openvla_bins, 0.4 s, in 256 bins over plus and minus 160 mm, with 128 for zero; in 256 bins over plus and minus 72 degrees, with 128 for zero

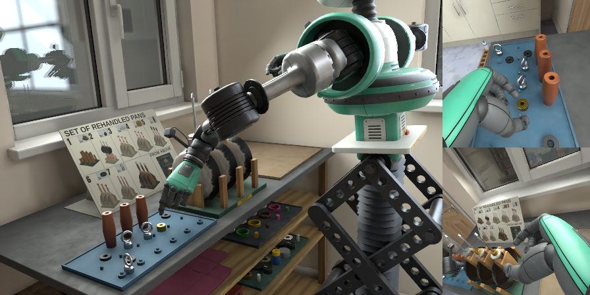R 193 -271 1450, -47 67 -58, -82 -10 56, 21, tips 14 22 125, 15 72 126, 6 43 74, -10 40 66, -22 39 59. L -153 163 1106, -36 87 33, 26 -25 93, 21, tips 15 -22 124, 15 -72 126, 7 -43 74, -10 -40 66, -21 -39 60. Base. Camera 490, -6 -97 -25

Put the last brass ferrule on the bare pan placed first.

128 128 128 128 128 128 56 128 128 128 128 128 128 128 128 128 128 128 128 128 128 128 125 135 125 128 128 128 55 128 128 128 128 128 128 128 128 128 128 128 128 128 128 128 128 128 128
